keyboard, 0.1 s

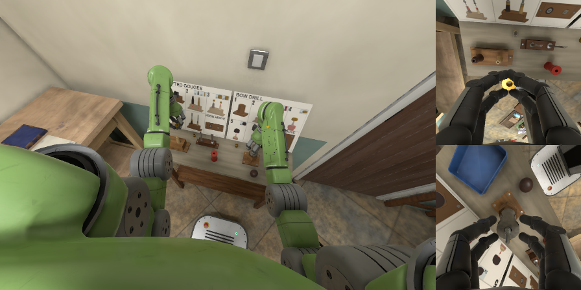R 202 653 390, 1 100 0, -76 1 -64, 38, tips 18 -27 147, 18 27 147, -18 27 147, -18 -27 147. L -206 566 470, 0 100 0, 98 0 -22, 0, tips 20 3 145, 18 -5 146, -18 -7 146, -18 9 147. Base. Camera 801, 0 85 53, 100 0 0

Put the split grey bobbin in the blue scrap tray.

R> x6 thumb 0 6 0 index 0 -4 0 middle 0 -4 0 ring 0 5 0
